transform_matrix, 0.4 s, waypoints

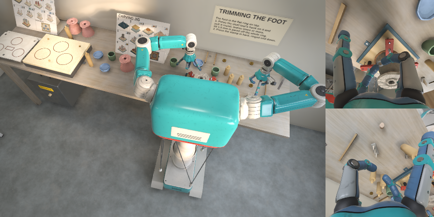R 351 -371 189, 0 0 -100, 12 99 0, 22, tips 0 -18 111, 96 0 109, 0 18 111, -96 0 109. L 430 75 161, -6 -5 -100, 99 -16 -5, 11, tips 0 13 110, 82 0 119, 0 -12 111, -83 0 119. Base. Camera -581 41 1256, 51 11 -86, 21 -98 0
right matrix: -0.993 0.118 0.005 0.351 0.118 0.993 -0.001 -0.371 -0.005 -0.001 -1.000 0.189; gripper: 0.022; thumb: 0.000 -0.018 0.111; index: 0.096 0.000 0.109; middle: 0.000 0.018 0.111; ring: -0.096 0.000 0.109
left matrix: 0.159 0.985 -0.062 0.430 0.986 -0.162 -0.046 0.075 -0.056 -0.053 -0.997 0.161; gripper: 0.011; thumb: 0.000 0.013 0.110; index: 0.082 0.000 0.119; middle: 0.000 -0.012 0.111; ring: -0.083 0.000 0.119
base: 0.000 0.000 0.000

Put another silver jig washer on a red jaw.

right matrix: -0.993 0.118 0.004 0.351 0.118 0.993 0.000 -0.371 -0.004 0.000 -1.000 0.189; thumb: 0.000 -0.018 0.112
left matrix: 0.054 0.996 -0.066 0.435 0.997 -0.057 -0.047 0.037 -0.051 -0.063 -0.997 0.111; gripper: 0.000; thumb: 0.000 0.010 0.109; middle: 0.000 -0.008 0.108; ring: -0.086 0.000 0.116
base: 0.000 0.000 -0.001
